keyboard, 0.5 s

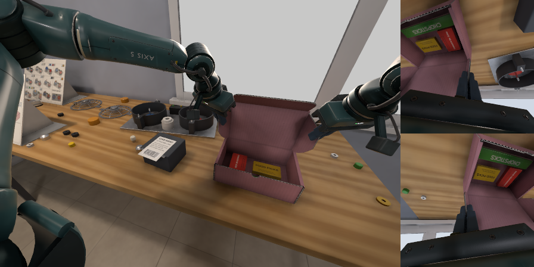R 310 223 331, -1 86 51, -100 3 -7, 2. L 69 227 424, 35 86 37, -68 -4 73, 2. Base. Head 21 33. Camera 1198, 0 55 84, 100 0 0

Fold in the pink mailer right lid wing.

R> a20 f3 s3 i4 e20 j1 x2 L> d13 f3 s15 i2 q21 l3 x2
